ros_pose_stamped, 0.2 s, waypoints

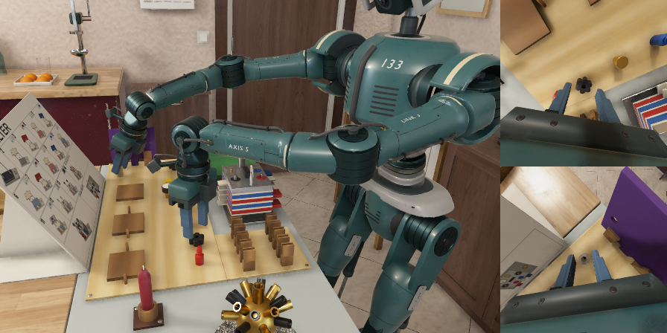R 663 -384 31, 31 -27 -91, -66 -75 0, 31. L 568 28 49, -1 0 -100, -79 -61 1, 46. Base. Camera 785 733 522, -40 -82 -41, -90 43 2
right_pose: {position: {x: 0.6630, y: -0.3841, z: 0.0307}, orientation: {x: 0.914, y: -0.348, z: 0.196, w: 0.074}}
right_gripper: {position: 0.0309}
left_pose: {position: {x: 0.5681, y: 0.0277, z: 0.0486}, orientation: {x: 0.898, y: -0.440, z: -0.004, w: 0.002}}
left_gripper: {position: 0.0457}
base: {forward: 0.0000, left: 0.0000, turn_left: 0.000}

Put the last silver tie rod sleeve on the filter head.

right_pose: {position: {x: 0.6629, y: -0.3842, z: 0.0308}, orientation: {x: 0.914, y: -0.348, z: 0.196, w: 0.074}}
right_gripper: {position: 0.0019}
left_pose: {position: {x: 0.5681, y: 0.0276, z: 0.0488}, orientation: {x: 0.898, y: -0.440, z: -0.004, w: 0.002}}
base: {forward: -0.0002, left: 0.0001, turn_left: 0.000}
